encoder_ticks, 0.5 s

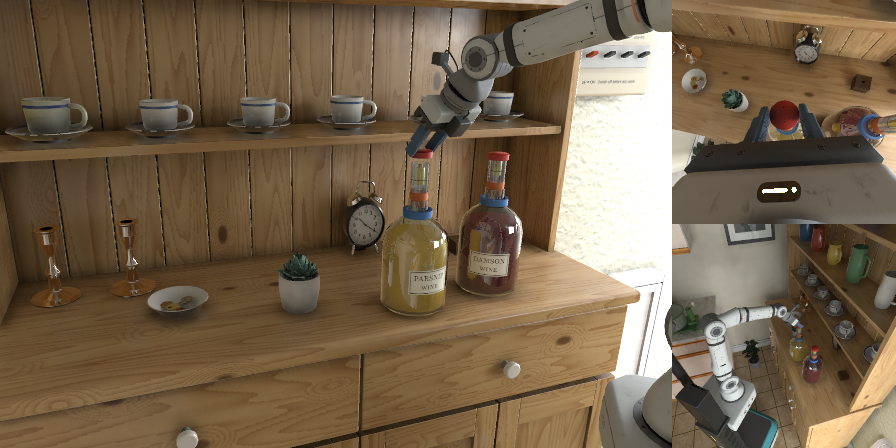R joints 31 0 108 -6 33 9, 518 -293 332, 52 -38 -77, -59 -81 0, 42. Torso joints 567. Base. Camera 340 780 521, 30 -90 -31, -95 -31 1
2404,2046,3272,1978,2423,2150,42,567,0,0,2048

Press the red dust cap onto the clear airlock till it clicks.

2400,2015,3369,1897,2258,2231,33,567,0,0,2048
